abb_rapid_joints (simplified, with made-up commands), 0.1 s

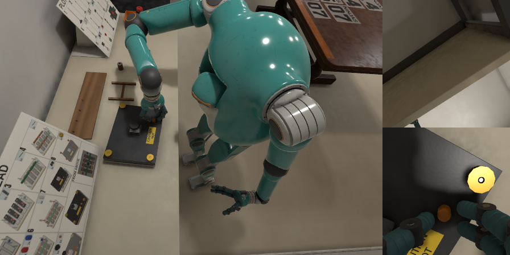R joints 70 38 -68 122 -112 96 85, 321 -53 834, 0 0 -100, -99 -16 0, 22, tips 0 -21 147, 12 19 147, -12 18 147. L joints -11 4 36 25 -42 104 -107, 102 322 610, 97 -19 14, 7 81 58, 126, tips 0 75 145, 12 -74 147, -12 -74 147. Torso joints 470. Base. Camera 380 392 1544, -24 -44 -86, -95 30 12
T_ROB_R: MoveAbsJ [70.3,37.7,-68.2,121.6,-112.2,95.8,85.4], v10, fine, tool0;
T_ROB_R: g_MoveTo 21.9;
T_ROB_R: Set_thumb [0.0,-20.6,146.6];
T_ROB_R: Set_index [11.5,18.7,146.5];
T_ROB_R: Set_middle [-11.5,18.2,146.8];
T_ROB_L: MoveAbsJ [-11.2,4.4,35.8,24.7,-41.8,103.6,-107.2], v10, fine, tool0;
T_ROB_L: g_MoveTo 126.1;
T_ROB_L: Set_thumb [0.0,75.1,145.4];
T_ROB_L: Set_index [11.5,-74.1,146.5];
T_ROB_L: Set_middle [-11.5,-74.1,146.5];
Set_torso [469.5];
Set_base [0.0,0.0,0.0];

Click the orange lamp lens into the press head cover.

T_ROB_R: MoveAbsJ [69.7,37.4,-68.9,119.9,-113.3,94.7,84.0], v80, fine, tool0;
T_ROB_R: g_MoveTo 20.7;
T_ROB_R: Set_thumb [0.0,-19.9,146.3];
T_ROB_R: Set_index [11.5,18.3,146.4];
T_ROB_R: Set_middle [-11.5,18.8,146.5];
T_ROB_L: MoveAbsJ [-11.2,4.4,35.8,24.6,-41.8,103.7,-107.3], v10, fine, tool0;
Set_base [0.1,0.0,0.0];
